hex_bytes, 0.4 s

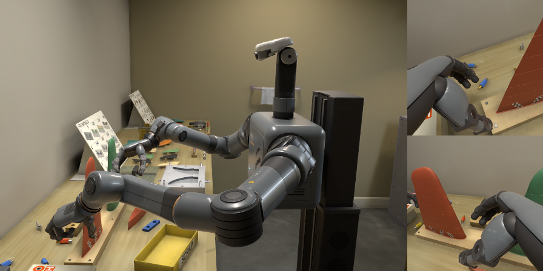R -248 411 1281, -2 73 -68, -100 -2 0, 62, tips 17 7 124, 27 86 125, 6 86 125, -16 86 121. L -338 490 973, 0 91 41, 100 0 1, 69, tips 17 -4 124, 27 -90 125, 6 -90 124, -13 -40 67. Base. Camera 610, 0 21 98, 100 -2 0

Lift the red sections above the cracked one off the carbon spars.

ADF8777B08AEB8A7875B48008008008008008008008008008008008007EB7FD84B80E81E80A476800800800800800800800800800800800800800800800
